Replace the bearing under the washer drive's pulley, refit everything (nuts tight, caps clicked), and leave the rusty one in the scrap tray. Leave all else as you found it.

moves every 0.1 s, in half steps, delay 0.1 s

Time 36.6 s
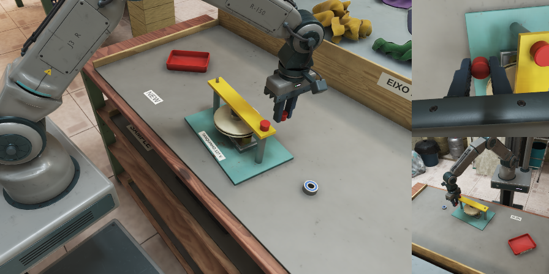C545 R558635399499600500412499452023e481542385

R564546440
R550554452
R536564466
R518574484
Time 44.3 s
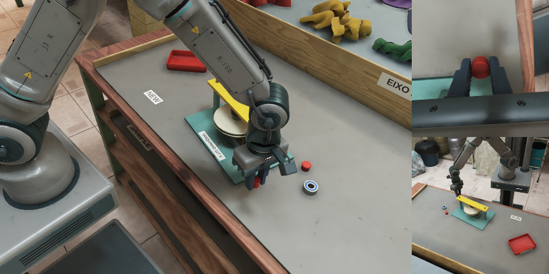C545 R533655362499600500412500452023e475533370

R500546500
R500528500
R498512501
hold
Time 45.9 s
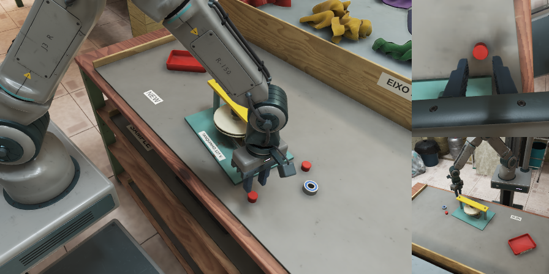C545 R533647362500600500412500452031e469528369

R498414509
R497432524500500500527
R492448544
R486468567
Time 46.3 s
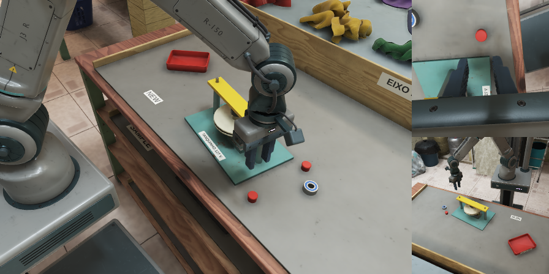C545 R533629364500600500412500452040e459522370

R483484582
R479492592
R479494600
R478494602
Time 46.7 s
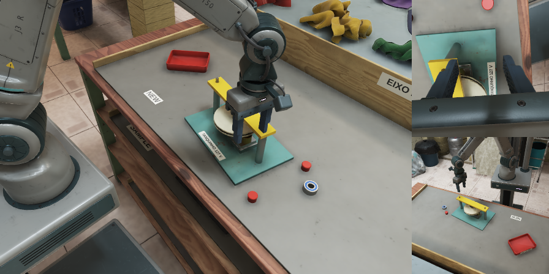C545 R529624383500600500412500452058e453519377

R479494604
R478494602
R478494602
R478494602
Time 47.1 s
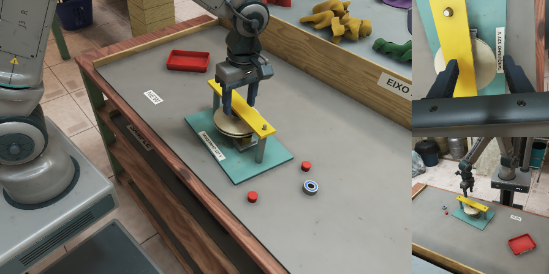C545 R524622405500600500412500452058e451520384

R477496600
R480498589
R485498569
R489506547
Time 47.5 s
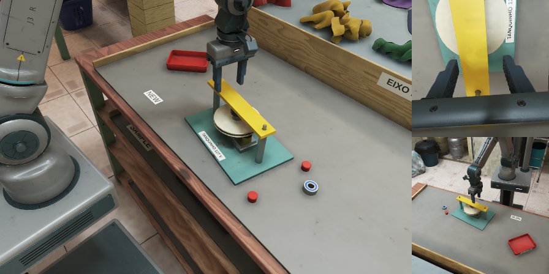C545 R519622425500600500412500452058e450521391

R494518529
R498520515
R500512506
hold
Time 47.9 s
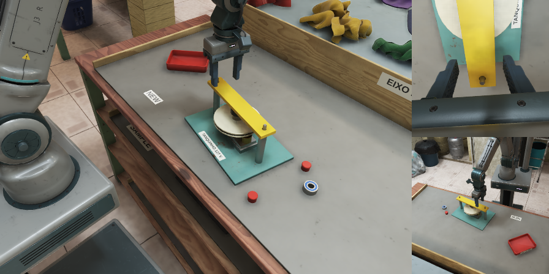C545 R518624431500600500412500452058e451523394

hold
hold
R502512493501502502500
R505524490
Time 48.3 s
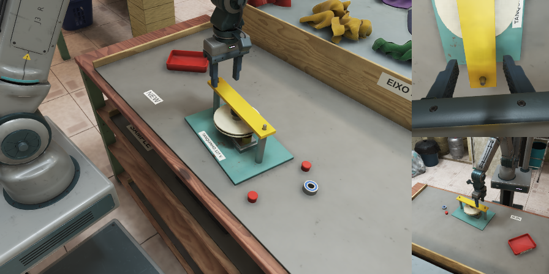C545 R518625431500600500412500452058e451523394

R506530492e516508497
R503528497
R501524498
R498518501
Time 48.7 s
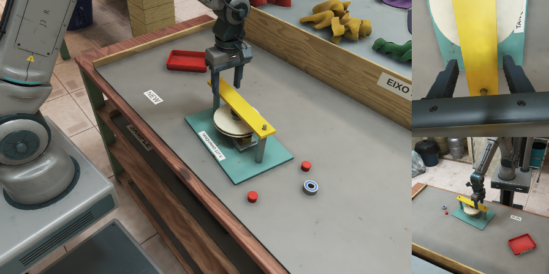C545 R519631429500600500412500453058e454525394

R498510501
hold
hold
R500500500500500500460
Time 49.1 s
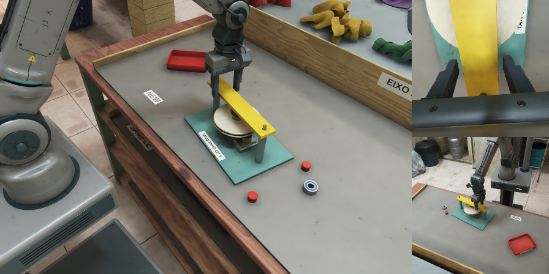C545 R519633430500600500412500453058e455525395

R500500500500500500460
R500500500500500500460
R502500499500500500490
R502500499500500500490
R500500500500500500490
hold
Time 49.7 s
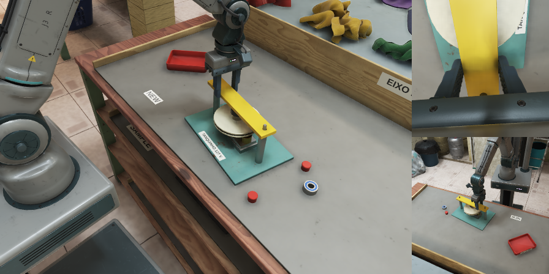C545 R519633430500600500412500453044e455525395

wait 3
R500484500
R500466500
R499444498
R500430500
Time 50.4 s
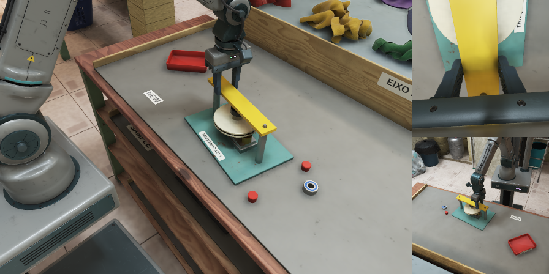C545 R519630430500600500412500453044e454524394

R500416500
R501412498
R506420486499496498500
R512440471499492498500
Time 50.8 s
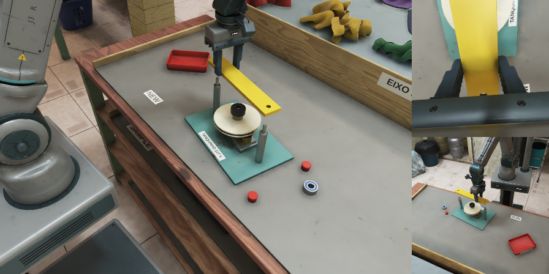C545 R519613429500600500412500453044e448520390

R519474451500486500500
R527504436500480500500
R533526421498476501500
R537536412498474501500
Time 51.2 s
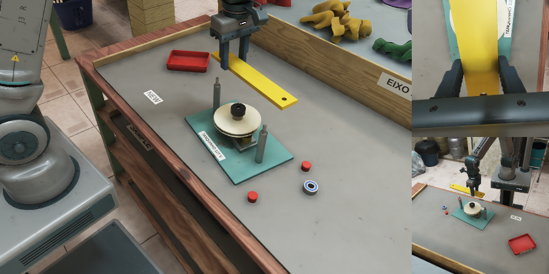C545 R524607418500600501419500442044e448519384

R537540408498474501500
R539540405499474498500
R539538405499472498500
R538540403498472501500
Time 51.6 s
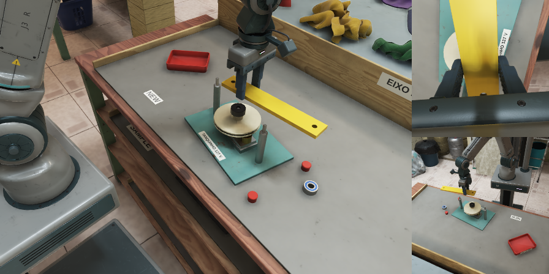C545 R531614401500600500430500429044e453520380

R539540405498472501500
R539540405499472498500
R539538405499472498500
R538538403499472498500
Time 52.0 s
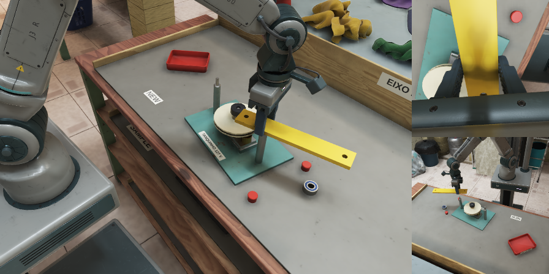C545 R540624378500600500449500414044e464525372

R539538405498472499500
R537538406498472499500e544530450
R537538412500474500500e542534450
R533542420500478500500e539536455
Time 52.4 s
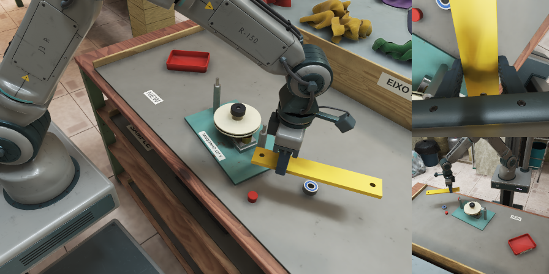C545 R548632360500600500466500406044e471530365

R526554438499482498500e538536466
R519568457499486498500
R510582476
R503588491
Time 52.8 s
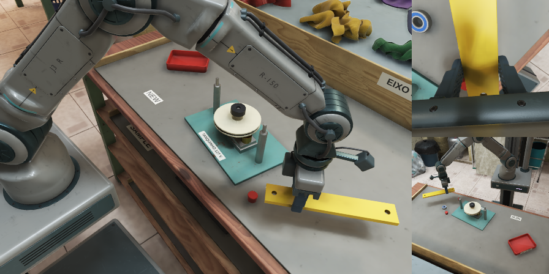C545 R553644346500600500479500402044e480538357

R500578500
R498562501
R498542501
R500524500
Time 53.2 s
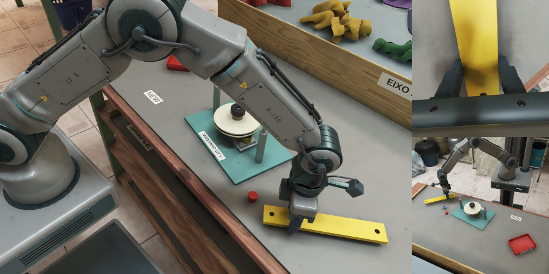C545 R554660345500600500480500402044e487546356

R500510500
hold
hold
R500504500499500498510
R500506500499500498508
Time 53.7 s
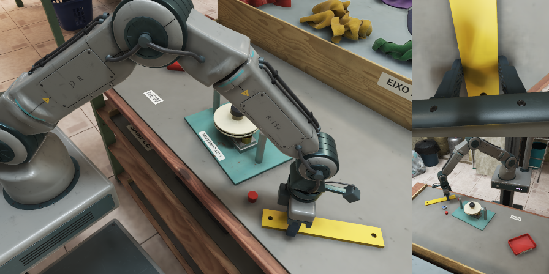C545 R554663345499600500480500402044e488548355

hold
hold
R500494500
R500474500
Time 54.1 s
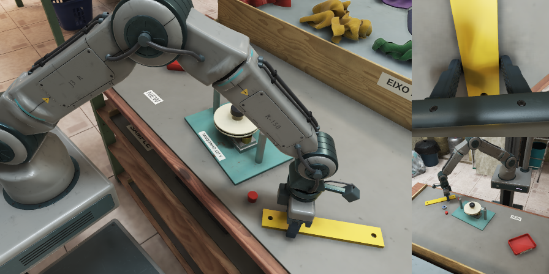C545 R554663345500600500480500402052e488547356

R500444500
R498416501
R499406502500502500500
R498410507500506500500
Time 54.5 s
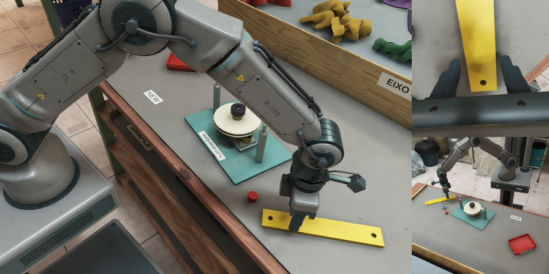C545 R554653345500600500480500402052e484542356

R492424521500520500500
R485436540501540502500
R478450561501560502500
R471460577500578500500
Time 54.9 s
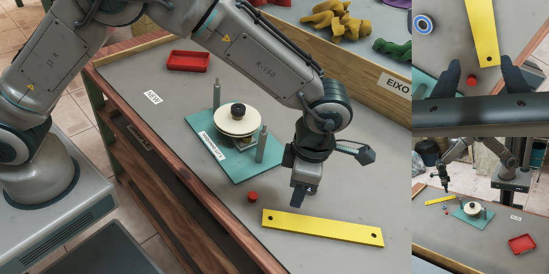C545 R552636349500600500465500406052e476534360

R467466587500588500500
R464466592500592500500
R464468592502594499500
R465466594502596499500e457478546
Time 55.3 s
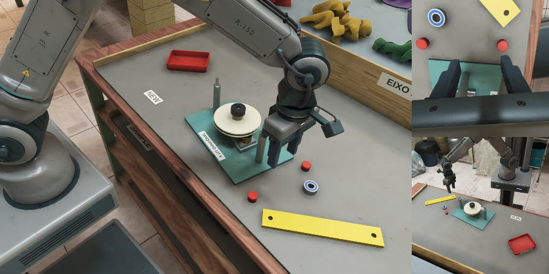C545 R545628367500600500417500445052e468528373

R465466594501596502500
R464466592501596502500
R465466594502596499500
R465466594502596499500
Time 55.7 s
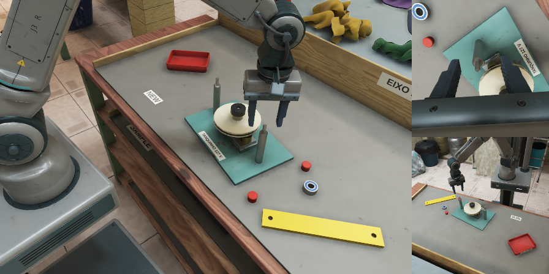C545 R537620390500600500402500521052e456523386

R466468589500592500500
R468470582501586502500
R473486571500574500500
R477514557500560500500
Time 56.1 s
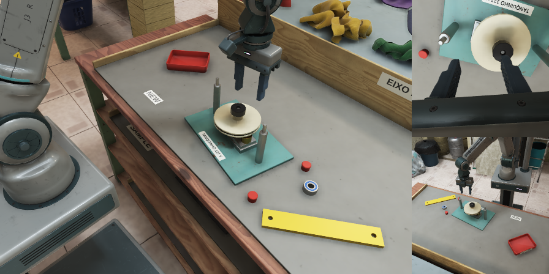C545 R530613406500600500430500572052e450522392

R485544540502542499500
R494562521502522499500
R499564504
R500554500
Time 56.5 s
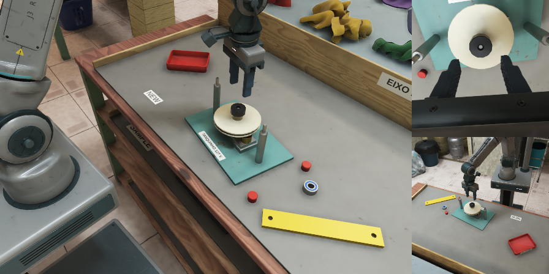C545 R527623415500600500457500590052e450525399

R500536500500500500500
hold
hold
hold
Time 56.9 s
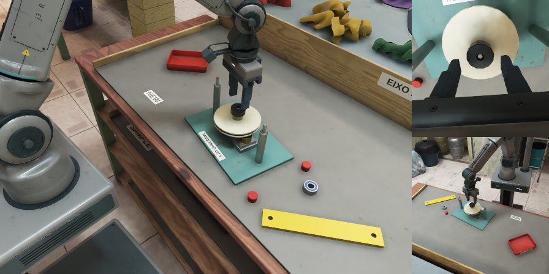C545 R527629415500600500457500590052e452526401

hold
R500514500
R499528498
R499532498
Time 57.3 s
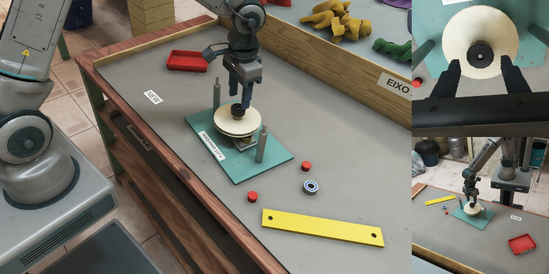C545 R527630415500600500457500590052e452527401

R500528500
R500522500
R502516499
R500510500
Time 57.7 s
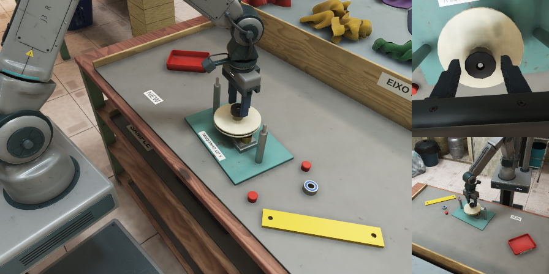C545 R527636415500600500457500590052e454529403

R500504500
hold
R500498500500500500460
R500500500500500500460
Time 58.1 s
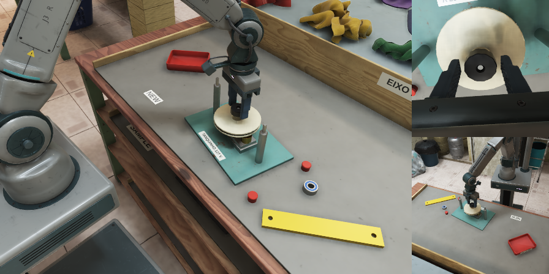C545 R527637415500600500457500590052e455529403

R500500500500500500460
R500500500500500500490
R500500500500500500490
R500500500500500500490
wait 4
R500500500500454500500
R500500500500408500500
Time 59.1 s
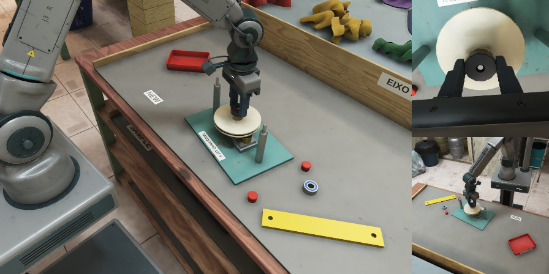C545 R527637415500600500454500589039e455529402

R500500500500388500500
R500500500498386501500
R500500500498386501500e515494464
R500500500500388500500
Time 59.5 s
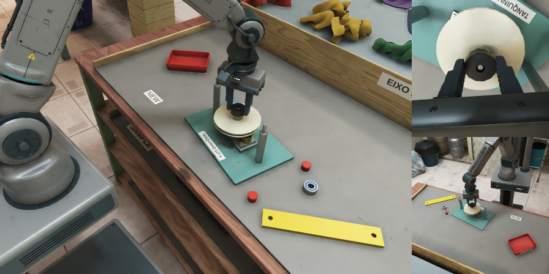C545 R527637415500600500404500527039e458527395

R500500500499388498500
R500500500499388498500
R498500501499388498500
R498500501499388498500
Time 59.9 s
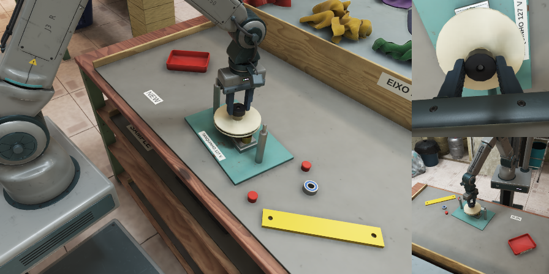C545 R527637415499600500415500447039e461527389

R498500501499388498500
R498500501499388498500
R498500501499388498500
R498502501499388498500
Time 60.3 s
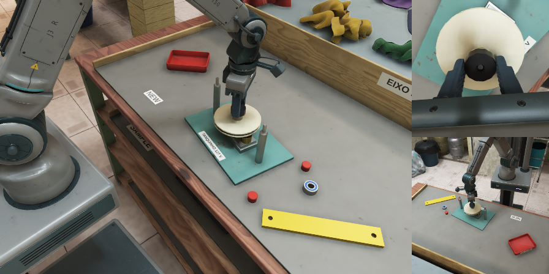C545 R527637415499600500472500404039e463527385

R498502501499388498500
R498502499499388498500e515502466
R498502499499388498500
R498502499499388498500
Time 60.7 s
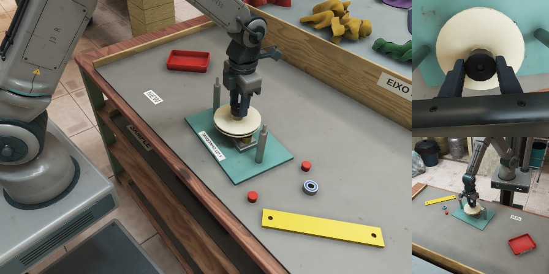C545 R527637415499600500552500415039e466527379

R498502499499388498500
R498502499499388498500
R498502499499388498500
R498502499501388498500
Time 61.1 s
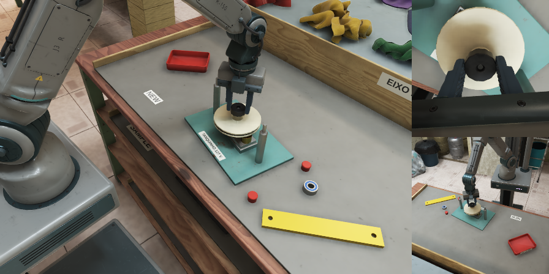C545 R527637415499600500600501491039e470529371

R498502499501388498500
R500502500501388498500
R500502500501388498500e518516463
R500502500501388498500
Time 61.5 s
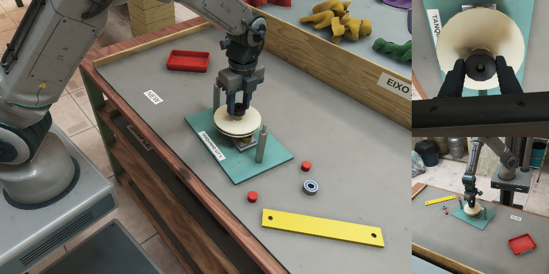C545 R527637415499600499580501560039e472531366

R500502500501388498500
R500502500502388499500
R500502500502388499500
R500502500502396499500
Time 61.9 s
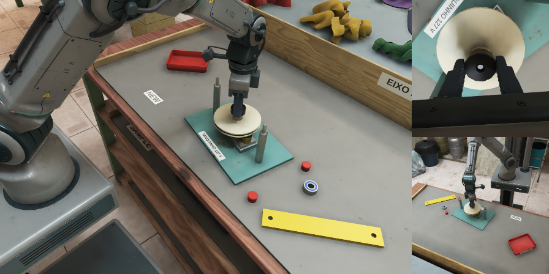C545 R527637415500600499509501600039e476534359

R500502500502434499500
hold
hold
R500502500502500499500
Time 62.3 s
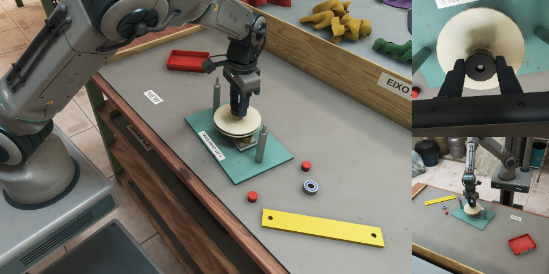C545 R527637415500600499460501592039e479537354

R500502500502500499510
R500502500502500499509
hold
hold
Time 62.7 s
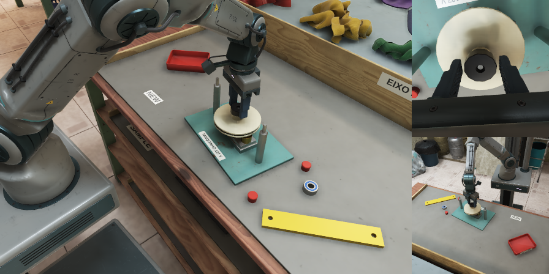C545 R527637415500600500460500592048e479537354

R500500500500508500500
R500500500500546500500
R501500502500588500500
R499500502500608500500e483480528
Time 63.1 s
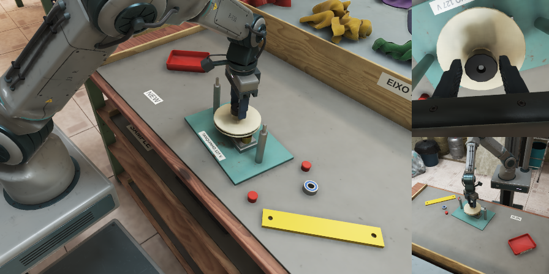C545 R527637415500600500492500600048e477535357

R500500500500612500500
R501500498500612500500
R500498500500612500500
R498498501502612499500
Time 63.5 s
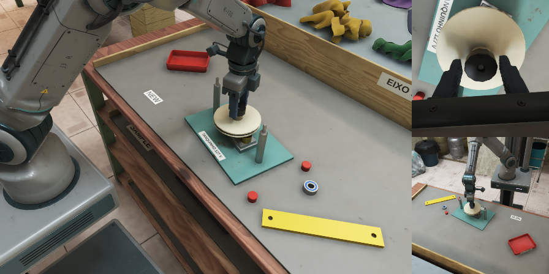C545 R527637415500600500568500573048e473531364

R500500500502612501500
R500500500501612502500
R500500500499612502500
R500500500500612500500
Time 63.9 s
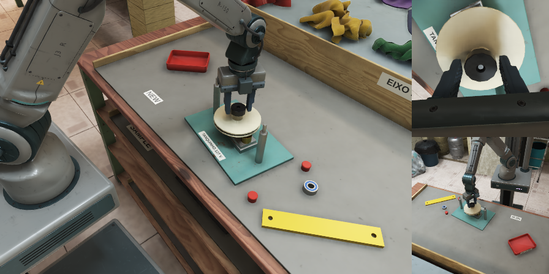C545 R527637415500600500600500509048e470529369

R500500500500612500500
R500500500500612500500
R500500500500612500500e488496522
R500500500500612500500
